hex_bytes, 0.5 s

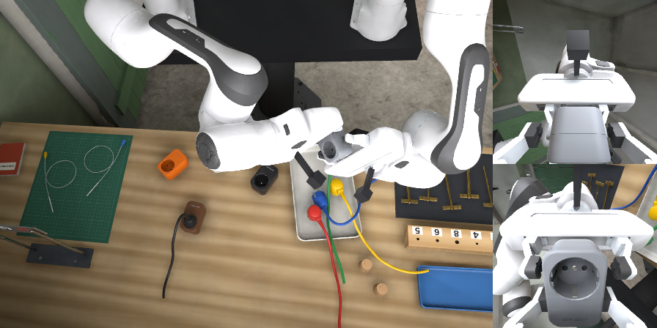R 102 794 406, 82 47 33, -50 87 2, 50. L 122 810 381, -86 -50 4, 50 -87 -2, 76. Camera 1083, -8 92 40, 100 9 0

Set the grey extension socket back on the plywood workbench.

76989B55B78C85282E80C7FF8037FA8008008000D1
